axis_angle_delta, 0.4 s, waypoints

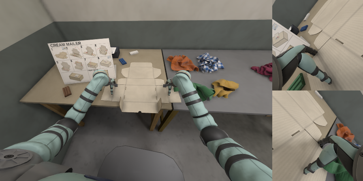R 598 -131 17, -11 -2 -99, 99 12 -11, 81, tips 13 -10 103, 18 90 104, 3 91 105. L 545 272 18, -11 -1 -99, -99 -12 11, 81, tips 13 11 103, 18 -90 104, 3 -91 105. Base. Head 10 44. Camera 154 15 552, 59 12 -80, 17 -98 -3

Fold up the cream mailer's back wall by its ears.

right position: -4.3 -1.0 -0.1; rotation: -0.16 0.69 0.71 0.8; thumb: 0.0 0.0 -0.1; index: 0.0 -0.1 0.0; middle: 0.0 -0.3 0.0
left position: -4.7 -0.9 -0.2; rotation: -0.11 0.73 0.68 0.8; thumb: 0.0 0.0 0.0; index: 0.0 0.1 0.0; middle: 0.0 0.2 0.1
base: 0.0 0.0 0.0
